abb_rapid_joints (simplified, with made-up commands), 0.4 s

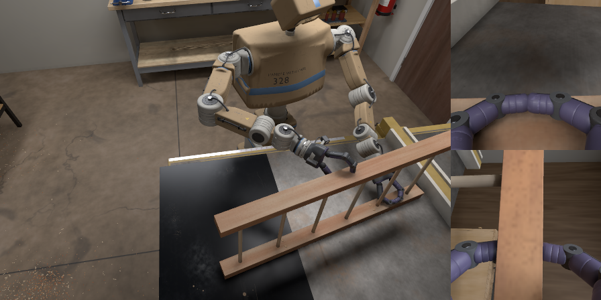R joints 93 41 -91 85 -4 -13 94, 678 -160 317, 85 52 -7, 8 0 100, 29, tips 0 -28 130, 0 17 131. L joints 58 0 -62 44 9 -39 147, 717 117 38, 90 0 -43, 0 -100 1, 0, tips 0 7 128, 0 -3 128. Torso joints 492. Base. Camera 999 -673 987, -62 23 -75, 37 93 -2
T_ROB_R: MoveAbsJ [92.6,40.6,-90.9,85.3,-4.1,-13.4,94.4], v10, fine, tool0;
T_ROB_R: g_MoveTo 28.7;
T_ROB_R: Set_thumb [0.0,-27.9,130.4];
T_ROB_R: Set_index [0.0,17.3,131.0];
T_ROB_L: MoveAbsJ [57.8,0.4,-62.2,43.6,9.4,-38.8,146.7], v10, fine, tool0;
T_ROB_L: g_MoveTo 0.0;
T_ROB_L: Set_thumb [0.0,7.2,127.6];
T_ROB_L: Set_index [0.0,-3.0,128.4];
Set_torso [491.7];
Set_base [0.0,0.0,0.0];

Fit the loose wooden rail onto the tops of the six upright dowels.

T_ROB_R: MoveAbsJ [89.1,40.1,-91.6,84.2,3.9,-13.0,88.4], v40, fine, tool0;
T_ROB_R: g_MoveTo 14.2;
T_ROB_R: Set_thumb [0.0,-7.5,120.2];
T_ROB_R: Set_index [0.0,-11.2,109.3];
T_ROB_L: MoveAbsJ [57.3,-0.1,-62.7,41.8,9.4,-37.9,146.9], v30, fine, tool0;
T_ROB_L: Set_thumb [0.0,-10.0,115.3];
T_ROB_L: Set_index [0.0,22.9,107.5];
